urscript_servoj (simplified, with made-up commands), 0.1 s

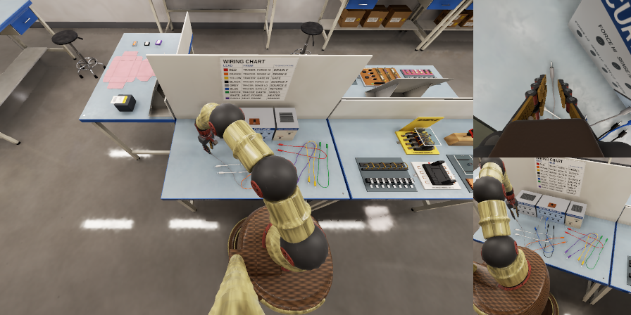R joints -33 52 31 61 0 36 -18, 611 376 79, 0 0 -100, 77 -64 0, 26. Torso joints 413. Base. Head 0 63. Camera 43 197 1083, 45 0 -90, 0 -100 0
servoj([-0.5736, 0.9104, 0.5345, 1.0573, 0.0041, 0.6305, -0.3105])
rq_move(205)
set_torso([0.413])
set_base([0.000, 0.000, 0.0000])
set_head([-0.0021, 1.1031])

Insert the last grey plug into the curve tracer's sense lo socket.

servoj([-0.5718, 0.9475, 0.5360, 1.0359, 0.0039, 0.6150, -0.3210])
rq_move(215)
